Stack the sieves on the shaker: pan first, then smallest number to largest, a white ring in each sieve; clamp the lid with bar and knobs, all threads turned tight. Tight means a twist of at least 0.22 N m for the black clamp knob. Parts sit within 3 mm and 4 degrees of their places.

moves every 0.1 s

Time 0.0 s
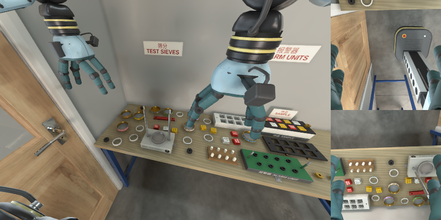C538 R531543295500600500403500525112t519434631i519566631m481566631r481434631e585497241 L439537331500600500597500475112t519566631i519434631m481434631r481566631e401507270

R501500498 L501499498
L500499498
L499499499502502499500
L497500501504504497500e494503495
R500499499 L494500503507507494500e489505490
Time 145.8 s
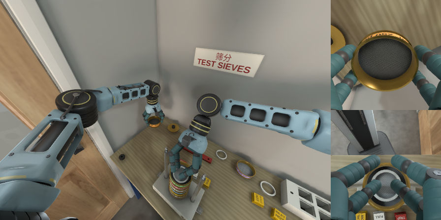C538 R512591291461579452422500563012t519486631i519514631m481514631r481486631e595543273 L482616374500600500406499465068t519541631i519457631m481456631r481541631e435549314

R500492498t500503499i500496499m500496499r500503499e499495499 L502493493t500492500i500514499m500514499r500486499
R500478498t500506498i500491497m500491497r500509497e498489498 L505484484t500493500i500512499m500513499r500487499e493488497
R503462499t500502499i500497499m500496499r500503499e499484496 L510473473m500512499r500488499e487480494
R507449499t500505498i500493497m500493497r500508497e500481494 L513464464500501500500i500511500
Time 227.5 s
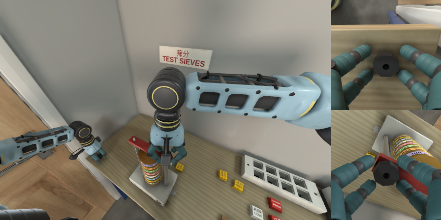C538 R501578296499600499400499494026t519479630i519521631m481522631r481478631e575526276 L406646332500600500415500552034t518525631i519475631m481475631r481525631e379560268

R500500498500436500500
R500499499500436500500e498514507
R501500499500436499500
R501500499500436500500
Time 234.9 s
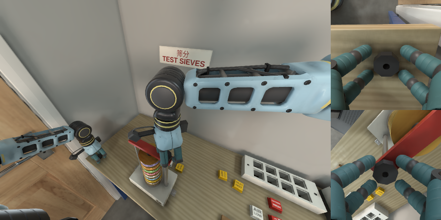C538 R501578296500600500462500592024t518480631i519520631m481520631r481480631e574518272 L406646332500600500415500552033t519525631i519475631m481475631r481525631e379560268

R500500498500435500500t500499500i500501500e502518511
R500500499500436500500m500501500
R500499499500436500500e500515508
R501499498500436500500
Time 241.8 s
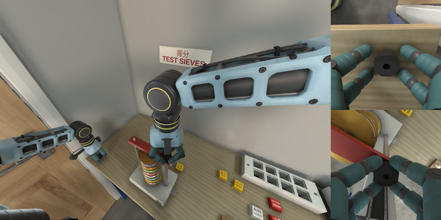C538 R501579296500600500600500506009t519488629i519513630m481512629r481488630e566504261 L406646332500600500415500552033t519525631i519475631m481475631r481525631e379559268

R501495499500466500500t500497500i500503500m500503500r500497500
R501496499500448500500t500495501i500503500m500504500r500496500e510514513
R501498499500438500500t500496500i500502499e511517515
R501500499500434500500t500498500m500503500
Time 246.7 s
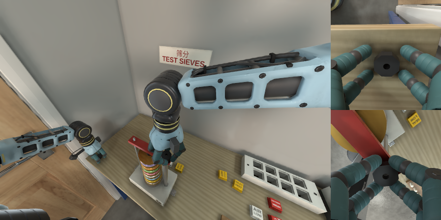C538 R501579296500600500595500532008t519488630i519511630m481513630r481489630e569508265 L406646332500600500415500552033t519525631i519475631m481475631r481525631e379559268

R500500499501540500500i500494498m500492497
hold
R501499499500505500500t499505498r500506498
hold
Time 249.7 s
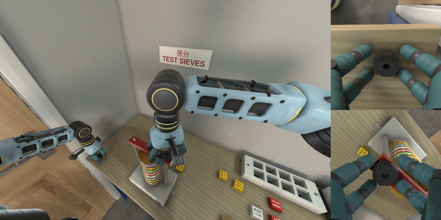C538 R501579296500600499404499473026t519479631i519521631m481521631r481479631e575531279 L406646332500600500415500552033t519525631i519475631m481475631r481525631e379560268

hold
Rt499506500i500496501m500496501r500506500
hold
Rt500506499i500496500m500496500
Rt500504500i500495500m500495500r500505500
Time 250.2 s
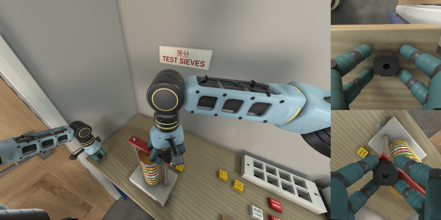C538 R501579296500600499404499473017t518484631i519518631m481518631r481484631e575531279 L406646332500600500415500552033t519525631i519475631m481475631r481525631e379560268

Rt500503499i500496499m500496499r500504499
Rt500509496i500487495m500487495r500513494
R501499498500504500500t500511495i500485493m500485493r500515493
R501499498500522500500t500509496i500487494m500489495r500512494e499493497
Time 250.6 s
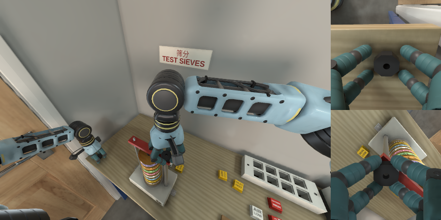C538 R501580296500600499403499474009t519488630i519513630m481511629r481489630e575531279 L406646332500600500415500552033t519525631i519475631m481475631r481525631e379560268

R500498498500543500500
R500498498501558500500t500508497i500488495m500490496r500512495
R500498498501563500500t500509496i500486494m500488495r500514494e498484493
R500498499500564500500t500511495i500484492m500485493r500516492
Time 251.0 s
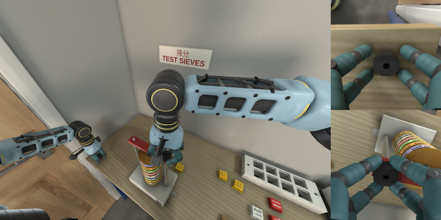C538 R500579296500600500406500534008t519488630i519512630m481511629r481489630e575527277 L406646332500600500415500552033t519525631i519475631m481475631r481525631e379559267

R500498499500564500500t500509496i500487494m500488494r500513494e497482492
R500498499500564500500i500489495m500489495r500512495
R500498499501565500500t499510496i500487495m500487494r500514494
R500498499501565500500t499513494i500485493m500483492r500515492e496483490
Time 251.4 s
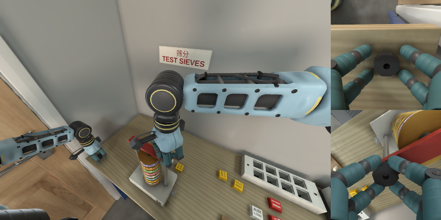C538 R500580296500600500458500591004t519489629i519509629m481511629r481492629e574521274 L406646332500600500415500552033t519525631i519475631m481475631r481525631e379560268

R500498499501561500500t499514494i500482491m500481491r500518490
R500498499500543501500t499512495i500485492m500484492r500516491
R500497499500522501500t499511496i500487493m500486493r500514493
R500497499t499509497i500489495m500488495r500512494
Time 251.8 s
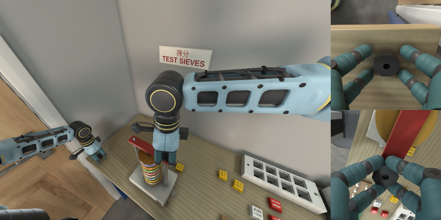C538 R501580296500600500513500599001t519490629i519507628m481509628r481494628e573517272 L406646332500600500415500552033t519525631i519475631m481475631r481525631e379560268

Rt499508497i500491495m500490495r500510495
Rt499507497i500492496m500491496r500508496
Rt499506498i500494497m500492497r500507497 Lt500494500i500506500m500506500r500494500
Rt499501499i500499499m500498499r500501499 Lt500497500i500502500m500502500r500498500
Rt499491501i500510501m500508501r500489501 Lt500495498i500507498m500507498r500493498
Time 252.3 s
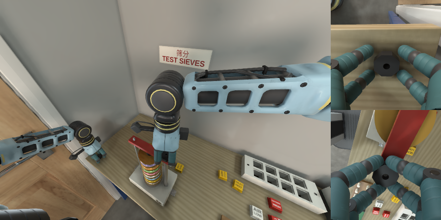C538 R501580296500600500513500599002t519490630i519508629m481510629r481493629e573517272 L406646332500600500415500552027t519521631i519478631m481478631r481522631e379559268

Rt499485501i500518502m500516502r500481502 Lt500495500i500505500m500505500r500495500
Rt500485501i500519502m500517502r500481502
Rt500489501i500518502r500482502 Li500503501r500497501
Rt500496501i500507501m500506501r500491501 Lt500496500i500504500m500504500r500496500
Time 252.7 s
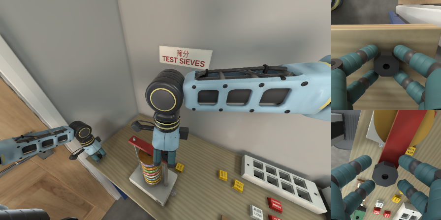C538 R500579296499600500515500599035t519474631i519525631m481525631r481475631e573517272 L406646332500600500415500552018t519517631i519483631m481483631r481518631e379560268

Ri500501500m500501500r500498500 Lt500499500i500501500m500501500r500499500
Rt500501500 Lt500496499i500506498m500506498r500494498
Rr500502500 Lt500496499i500507498m500506498r500494498
R501498498i500499500 L500497499i500506498r500494498
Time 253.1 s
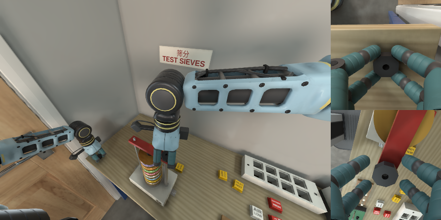C538 R501579296499600500515500599037t519473631i519527631m481526631r481473631e573517271 L406646332500600500415500552010t519514631i519487630m481487630r481514630e379559268

R501490498 L501485500t500497499
R501480498e498492495 L503469503
R501474498 L505455506
R501474498 L508447510
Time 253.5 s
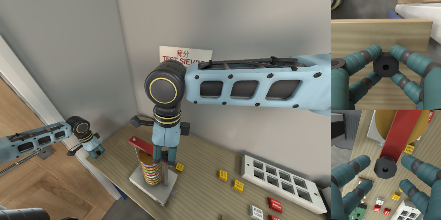C538 R501574296499600500515500599037t519474631i519526631m481526631r481474631e573515270 L407637334500600500415500552009t519513630i519487630m481487630r481513630e379559266

R501482499 L509444513
L509448515
L507464510
L504482505
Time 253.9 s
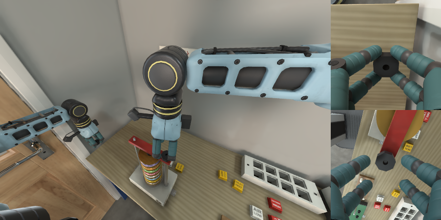C538 R501569296499600500515500599037t519474631i519526631m481526631r481474631e573514269 L409620338500600500415500552009t519513630i519487630m481487630r481513630e379558268

hold
hold
hold
R513498494 L509489495500496500500
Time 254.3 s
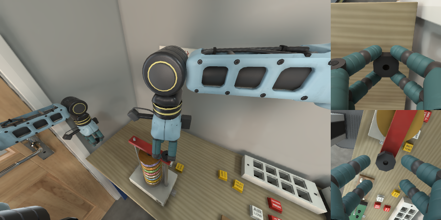C538 R501569296499600500515500599037t519474631i519526631m481526631r481474631e573514269 L410619339500600500415500552009t519513630i519487630m481487630r481513630e379557269

R526496490 L519478491500492500500
R540496485 L529466487500487500500
R549497482e542500480 L534459485500483500500
R555497480 L537455484500480500500
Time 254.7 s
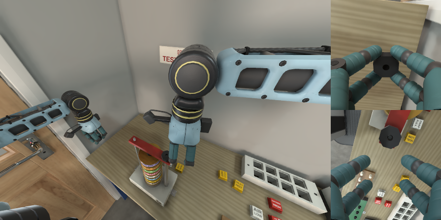C538 R512569292499600501515500599037t519474631i519526631m481526631r481474631e585514265 L418609335500600500408500540009t519513630i519487630m481487630r481513630e379556269

R557497479 L537454484500479500500
R558497479 L537455484499478500500
R557496479 L536456484499477500500
R553496480e538514464 L536456484499477500500
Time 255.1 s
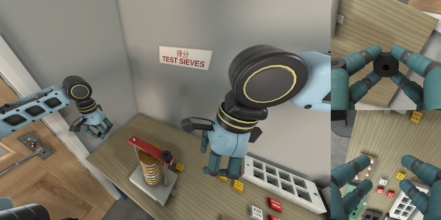C538 R532568285499600501515499599037t519474631i519526631m481526631r481474631e603518253 L431593330500600500401500514009t519513630i519487630m481487630r481513630e381553274

R547496482499500498500 L537457484499477500500
R539496485 L539458483500478499500
R531497488 L541461482500478499500
R519498493 L544465481499478499500e519474523
